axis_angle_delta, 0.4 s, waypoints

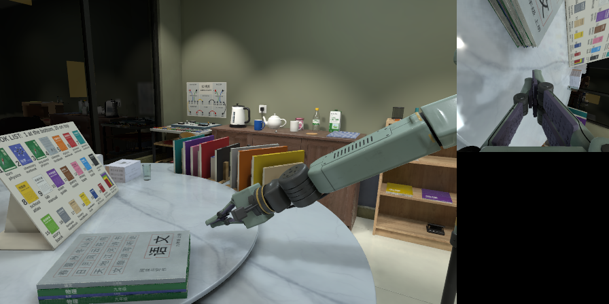R 897 -170 58, 59 -60 -54, 33 -43 84, 0. Base. Camera 1038 490 379, -25 -95 -21, -97 25 1

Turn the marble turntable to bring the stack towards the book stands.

position: 0.0 -0.2 -0.9; rotation: 0.62 0.68 -0.39 12.5
base: 0.0 0.0 0.0
